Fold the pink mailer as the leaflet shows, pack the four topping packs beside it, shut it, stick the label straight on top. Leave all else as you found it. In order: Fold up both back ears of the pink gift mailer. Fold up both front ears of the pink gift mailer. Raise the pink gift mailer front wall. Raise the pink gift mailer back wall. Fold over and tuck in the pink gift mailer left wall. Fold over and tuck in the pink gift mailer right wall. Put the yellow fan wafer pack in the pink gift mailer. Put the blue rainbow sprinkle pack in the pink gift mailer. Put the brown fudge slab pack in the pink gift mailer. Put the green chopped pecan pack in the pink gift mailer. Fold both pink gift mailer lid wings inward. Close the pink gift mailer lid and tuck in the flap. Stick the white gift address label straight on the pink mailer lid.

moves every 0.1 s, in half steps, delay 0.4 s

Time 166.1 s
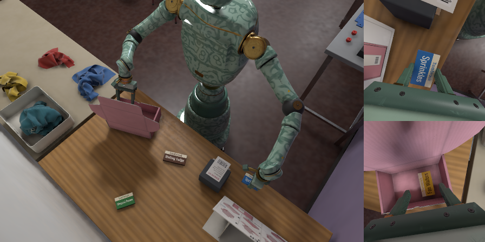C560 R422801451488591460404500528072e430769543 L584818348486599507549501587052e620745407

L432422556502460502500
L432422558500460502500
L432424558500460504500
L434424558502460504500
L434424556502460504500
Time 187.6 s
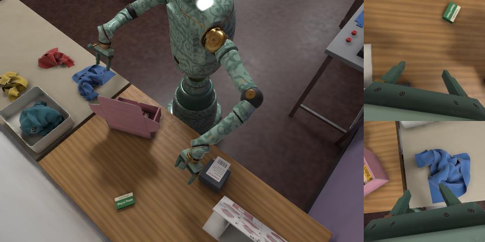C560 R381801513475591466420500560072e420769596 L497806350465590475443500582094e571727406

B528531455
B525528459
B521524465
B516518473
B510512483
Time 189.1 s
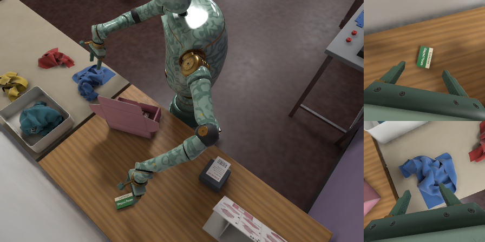C560 R369801517467591474438500579072e429769588 L440807330460591485465500594094e523727364

L484556495
L494544498
L498534500
L500526500
L500522500
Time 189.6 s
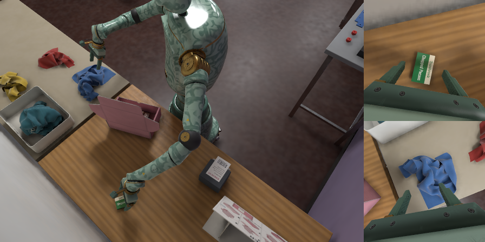C560 R369801517467591474438500579072e429769588 L429826327461591486466500594094e507741366

L502514500
L502506500
hold
L500498500500500500460
L500498500500500500460
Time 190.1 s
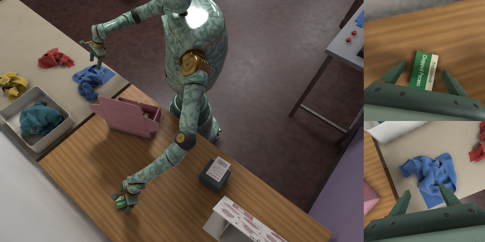C560 R369801517467591474438500579072e429769588 L428834327460591485466500594094e503747368

L500500500500500500460
L500500500500500500482
hold
hold
L502474502
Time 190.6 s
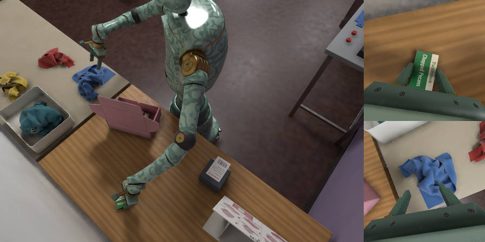C560 R369801517467591474438500579072e429769588 L428835327460591485466500594055e502747369

L506446502
L524428508
L541424519
L546418533
L539410547502502498500
L518410563502504496500
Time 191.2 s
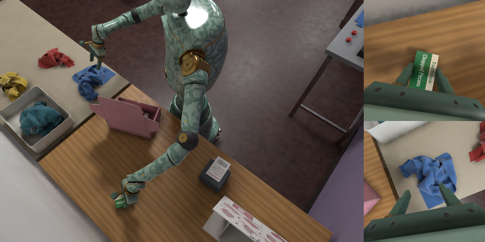C560 R369801517467591474438500579072e429769588 L429828327460591485465500594055e505744367

L499412574502504494500
L489416579502504494500
L487416579502502494500
L485416581502502494500
L485416581502502494500
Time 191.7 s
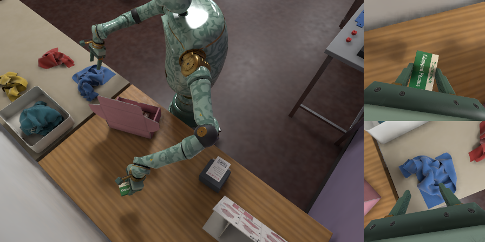C560 R369801517467591474438500579072e429769588 L437806338461591486467501594055e522728364

L483416581502504494500
L483416581504504494500
L485416581504504494500
L485416581502502494500
L485416581502502494500e446500497
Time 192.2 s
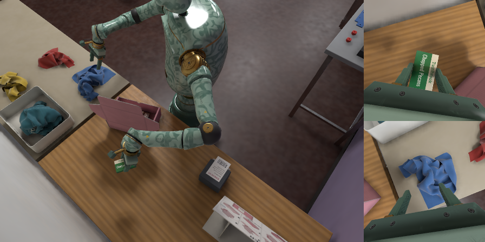C560 R369801517467591474438500579072e429769588 L434785359466593488469501595055e525724364

L483416581502504494500
L483416581502504494500
L485418583502504494500
L484420587502502494500
L482424589502504494500
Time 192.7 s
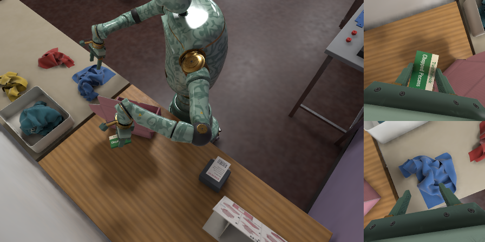C560 R369801517467591474438500579072e429769588 L430763379470595491471500596055e516724363

L480434595502504494500
L481444601503504492500
L481466609503504492500
L481484605502504494500
L488496569502502496500
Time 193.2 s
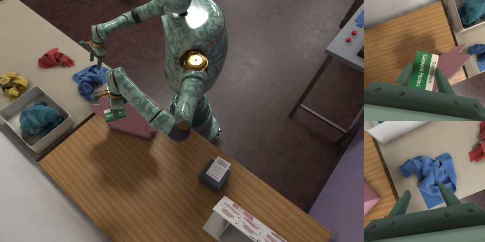C560 R369801517467591474438500579072e429769588 L425743401475596493474500597055e496720365

hold
L502500502
hold
hold
B500495506
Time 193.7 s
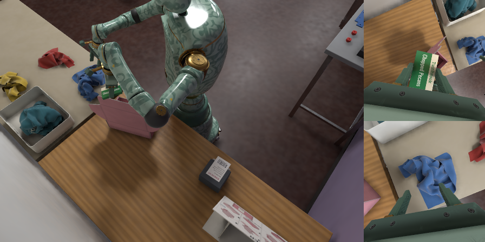C560 R369801518467591474438500579072e429769588 L421737423480598494476501597055e476709374

B501487518
B501478532
B502469545
B503461556
B504454566
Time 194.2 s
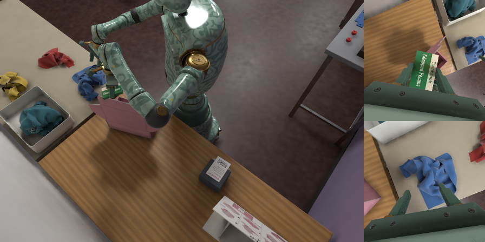C560 R369801517467591474437500578072e428769588 L422738423480598495475500597055e477709375

B504450573
B505447577
B505445579
B505445579
B505447575
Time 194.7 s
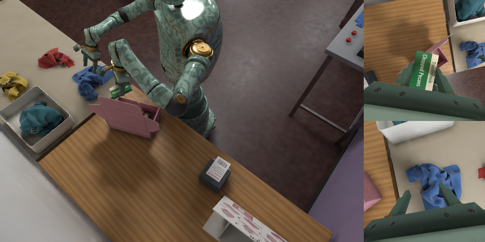C560 R362801507473591468424500565072e409769588 L432738425481598491457500590055e493709386

B504451569
B503457561
B503465551
B502473539
B501482525
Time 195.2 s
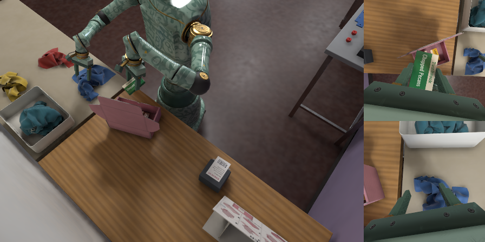C560 R356801492483591462409500541072e379769582 L445738432484598486434500575055e515709411

B500492512
hold
hold
hold
hold
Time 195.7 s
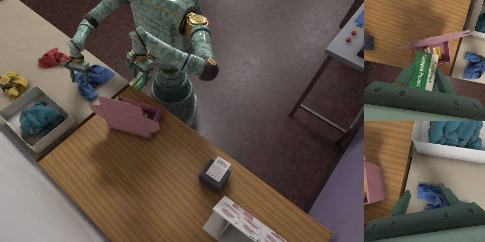C560 R354801483488591460404500528072e362769575 L451738437487598484424500565055e525709429

hold
hold
hold
hold
hold
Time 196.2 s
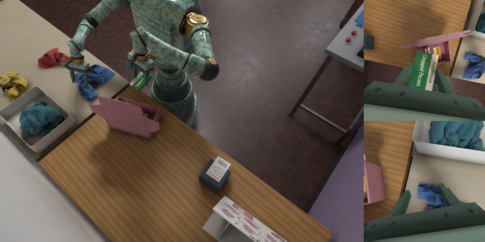C560 R354801483488591460404500528072e362769575 L452738437487598484424500565055e525709429

L481540509496492502500
L461580518492484503500
L450602523492482505500
L450600523492482507500e450562495
L452600525490482507500
L452600525490482507500
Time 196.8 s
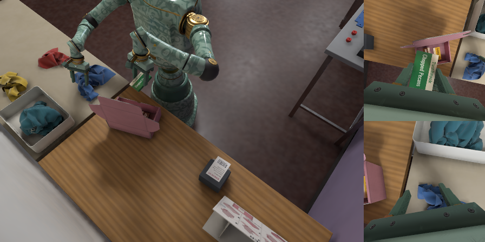C560 R354801483488591460404500528072e362769575 L451740437486598483422500563055e524710429

L450600525492482507500
L450600523492482507500
L452600523490482507500
L452600523490482507500e440570524
L452602525490482505500e442574530
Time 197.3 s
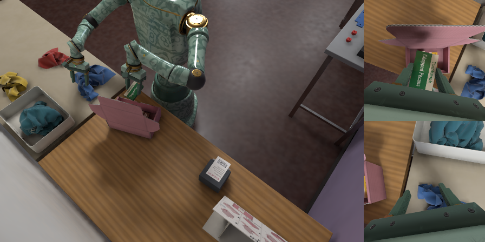C560 R354801483488591460404500528072e362769575 L438767443486595472413502549055e511724428

L454596523492482505500
L471560516
L490522507498496504500
hold
hold
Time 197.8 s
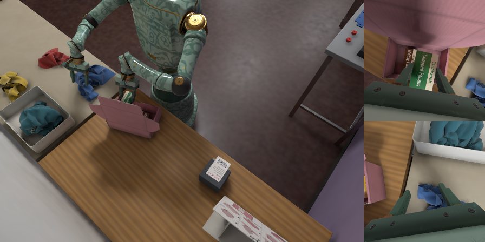C560 R354801483488591460404500528072e362769575 L426793448488592462406501534055e495741433

L493532484
L488566467
L490584469
L493584482
L497580492
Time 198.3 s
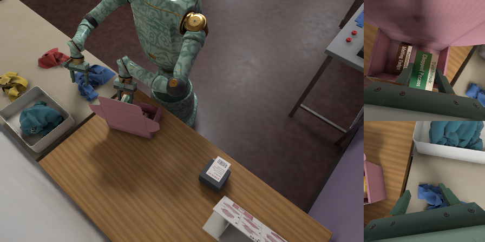C560 R354801483488591460404500528072e362769575 L422801450488591460404500529055e491746436

L500574498
L500560500
L500542500500500500516
L502520500
hold
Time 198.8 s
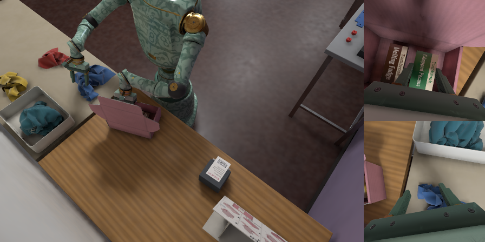C560 R354801483488591460404500528072e362769575 L420820444488591460404500529055e493757440

hold
hold
L500500500
hold
hold
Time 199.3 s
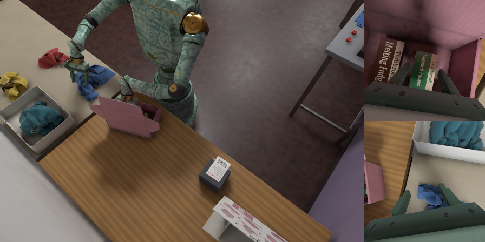C560 R354801483488591460404500528072e362769575 L420830444488591460404500529071e493761443

hold
L502466504
L503434510e499470482
L505410516e497458478
L507404522e493454478
L506398524
L507404522500498500500
L505438514
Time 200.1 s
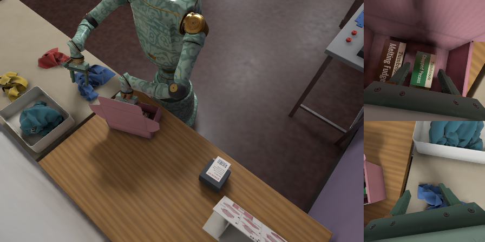C560 R354801483488591460404500528072e362769575 L420823445488591460404500529071e493759441

L502476506
hold
L500498500
hold
hold
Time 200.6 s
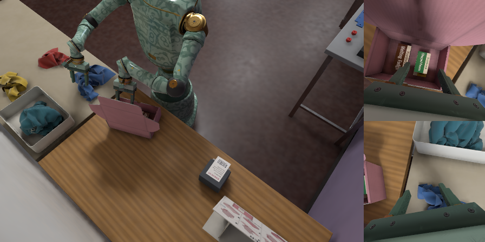C560 R354801483488591460404500528072e362769575 L421801450487591460404499528071e491747436

L502498500
hold
hold
L500498502
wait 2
B499500504
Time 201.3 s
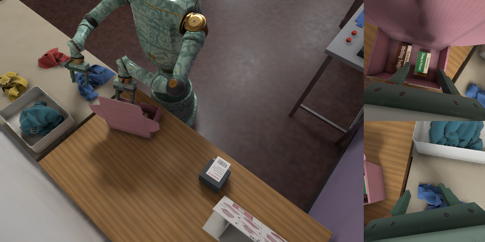C560 R354801483488591460404500528072e362769575 L422801450488591460404500528071e491747436

B496500515
B492500531
B489500547
B486499559
B483499568
B482499572
L502498502 B482499572
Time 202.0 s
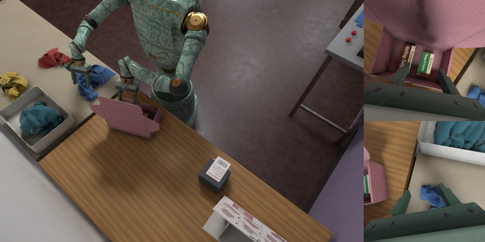C560 R358801478490591459403500523072e362769571 L427801449490591459403500524071e497747438

B484499567
B486500558
B489500545
B493500529
hold
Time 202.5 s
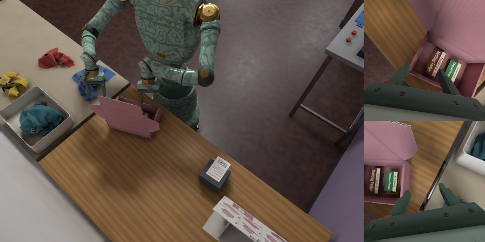C560 R385801459500591458400500500072e366769550 L458801447500591458400500500071e529747453

hold
hold
hold
hold
hold
